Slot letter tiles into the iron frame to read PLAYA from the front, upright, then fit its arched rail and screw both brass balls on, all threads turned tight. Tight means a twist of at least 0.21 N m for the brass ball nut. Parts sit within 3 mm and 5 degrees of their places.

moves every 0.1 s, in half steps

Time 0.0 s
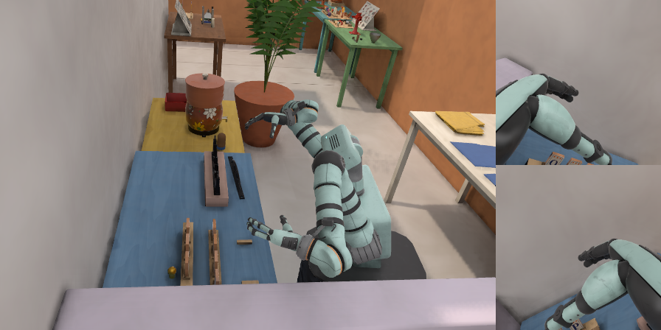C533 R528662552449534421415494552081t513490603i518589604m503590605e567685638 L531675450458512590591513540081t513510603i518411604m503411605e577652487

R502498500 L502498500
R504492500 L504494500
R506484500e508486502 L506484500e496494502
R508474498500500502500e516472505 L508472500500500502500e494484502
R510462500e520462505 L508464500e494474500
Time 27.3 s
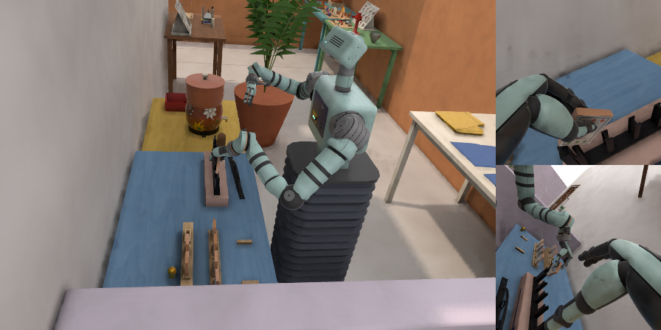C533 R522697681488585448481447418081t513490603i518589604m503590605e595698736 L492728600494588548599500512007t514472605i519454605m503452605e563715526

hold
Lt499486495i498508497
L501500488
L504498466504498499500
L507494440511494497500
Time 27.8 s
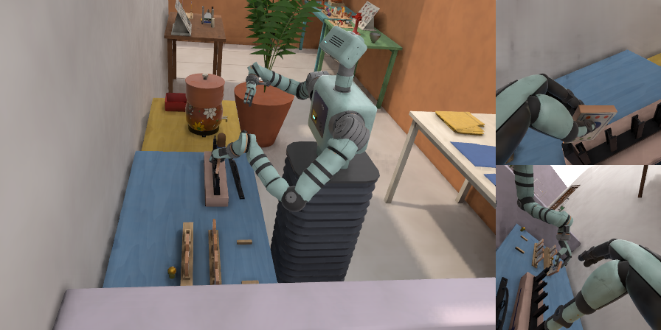C533 R522697681488585448481447418081t513490603i518589604m503590605e595698736 L492728597494586551599499513007t514472604i517454605m503451606e564715525

L512492412520494497500
L515490390524492496500
L516490384524492494500
L517490388526492497500
L516506401523494498500
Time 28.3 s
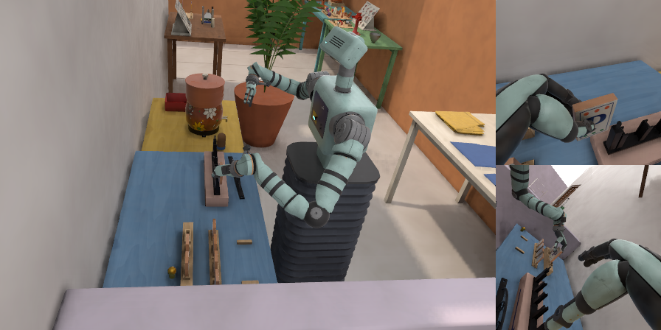C533 R522697680488585448481447417081t513490603i518589604m503590605e595698736 L497726569492572568598493519007t513472604i517453605m503452605e581714505

L513530416520494497500t499487495m501506497
L508564448513496498500
L504592480
L503600497
L502596499
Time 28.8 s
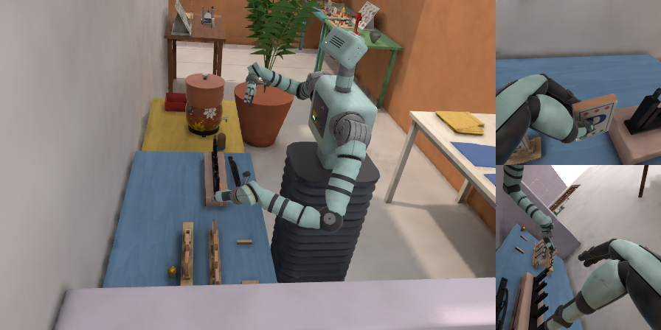C533 R522697680488585448481447417081t513490603i518589604m503590605e595698736 L498748560492567574597490520007t513472604i517454605m504452605e593717504

L502574499
L504550499
L504532499
L502522499
hold
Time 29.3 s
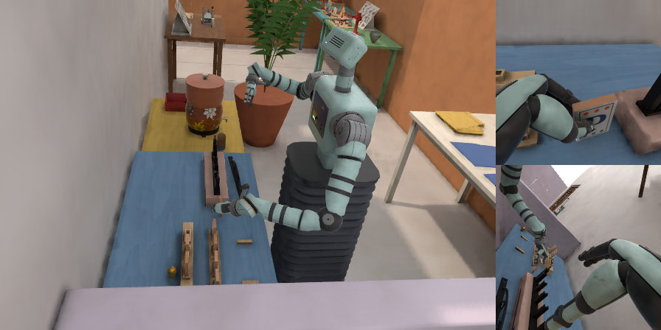C533 R522697680488585448481447417081t513490603i518589604m503590605e595698736 L498760560492567574597490520007t513472604i517454605m504452605e594721508

Lt498487496m500506498
hold
hold
L501498496t499489497i500507498m500505498
L502500494t499491497i501506498
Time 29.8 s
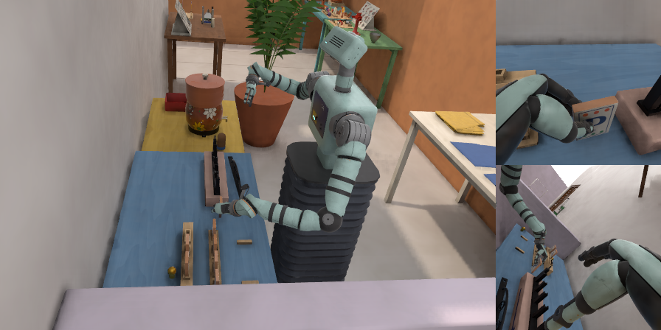C533 R522697680488585448481447417081t513490603i518589604m503590605e595698736 L498760559491567574597490520007t511472604i517454606m504452606e594721508

L502500494t499492498i501505498
L504500495i500504498
L504498495t500493498m500504498
L502498492i499503499
L502500492i500503499
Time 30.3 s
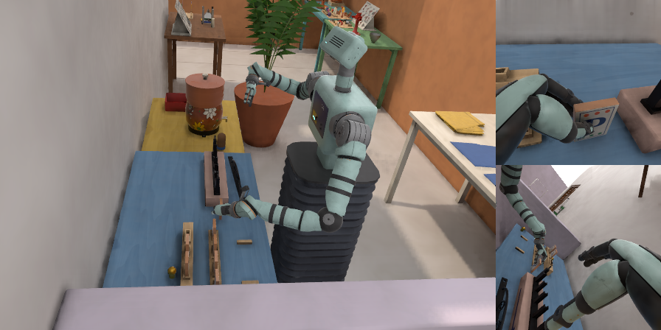C533 R522697680488585448481447417081t513490603i518589604m503590605e595698736 L498761558491567574597490520007t511473604i517454605m504452606e594720507

L504500495t501493498
L504500495
L502500494499498502500t501494498
L502498494
L502498494
